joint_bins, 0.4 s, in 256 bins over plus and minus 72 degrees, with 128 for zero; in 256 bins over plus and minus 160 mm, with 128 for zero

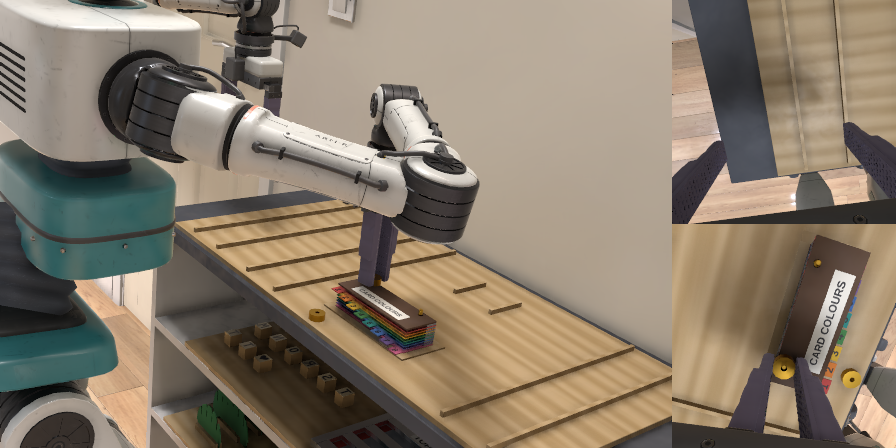R joints 76 52 -76 116 83 -96 -36, 408 -216 867, 0 0 -100, -99 -15 0, 23. L joints 101 45 -90 113 -80 94 -112, 410 179 953, 0 0 -100, 0 -100 0, 128. Torso joints 317. Base. Camera -401 -1131 1399, 58 73 -35, 80 -58 11

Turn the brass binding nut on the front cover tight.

126 128 130 128 127 127 214 38 128 128 128 128 128 128 128 255 128 128 128 128
